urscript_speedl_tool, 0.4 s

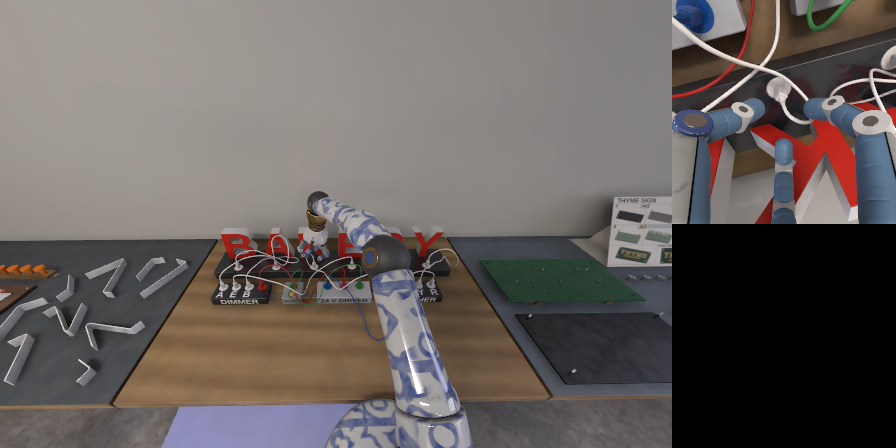R -85 600 646, -13 98 13, -73 -18 65, 41, tips 0 -28 147, 25 14 146, -25 14 146. Base. Camera 717, 0 58 82, 100 0 0

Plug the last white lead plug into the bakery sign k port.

speedl(in_tool([0.099, -0.066, -0.195, 0.00, 0.00, 0.00]), a=5)
rq_move(181)
set_thumb([0.000, 0.000, 0.000])
set_index([0.000, 0.000, 0.000])
set_middle([0.000, 0.000, 0.000])
set_base([0.000, 0.000, 0.000])
